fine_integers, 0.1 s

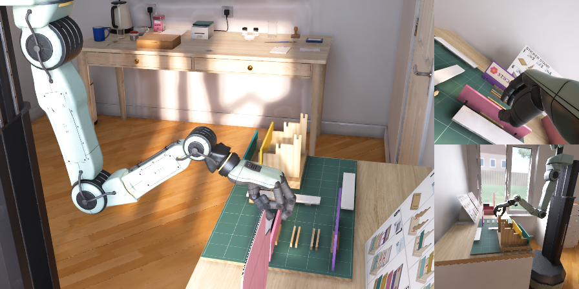R 625 -62 81, 31 -7 -95, 94 -15 32, 19, tips 19 37 149, 30 75 150, 8 75 150, -13 48 80. Base. Camera 594 -1201 793, -9 90 -42, 100 9 -2
62524,-6182,8105,21835,18555,2815,1944,1939,3680,14859,3031,7539,15006,790,7531,14986,-1331,4835,7987,0,0,0

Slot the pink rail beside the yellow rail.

62556,-6144,6223,22053,18707,2766,1993,1942,3688,14859,3029,7543,15005,788,7534,14982,-1329,4835,7997,14,0,0
